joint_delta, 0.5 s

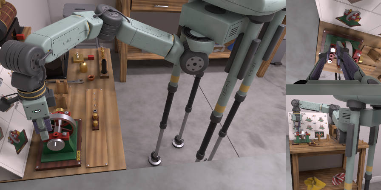R joints 43 110 -90 71 -70 96 49, 823 -60 120, 0 0 -100, -33 -94 0, 18. Torso joints 590. Base. Camera 955 425 666, -56 -51 -65, -73 68 9

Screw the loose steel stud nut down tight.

R497487518499482513260492 B500500500
